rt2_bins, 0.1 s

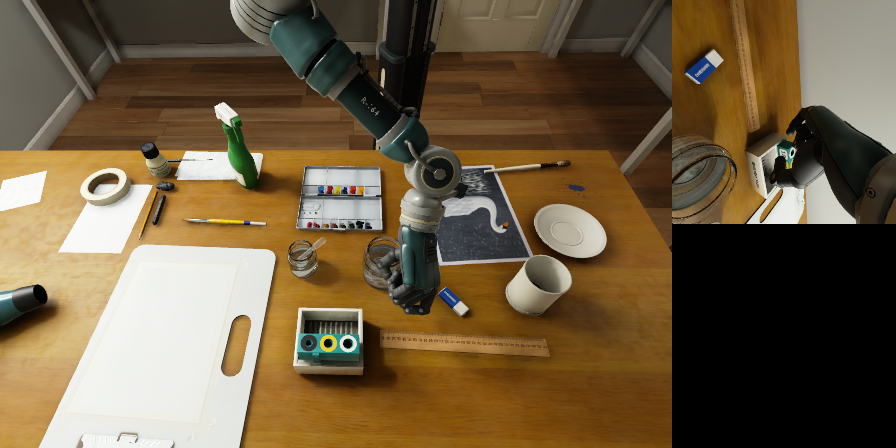R 497 -457 121, -19 -53 -83, 98 -4 -20, 22, tips 17 22 106, 16 74 108, 6 44 74, -10 40 66, -21 39 60. Base. Camera 697 -656 685, -53 27 -80, 48 87 -3

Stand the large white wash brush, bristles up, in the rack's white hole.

0 125 141 127 132 133 141 206 128 127 128 129 127 128 128 128 128 128 128 128 128 128 128 128 128 128
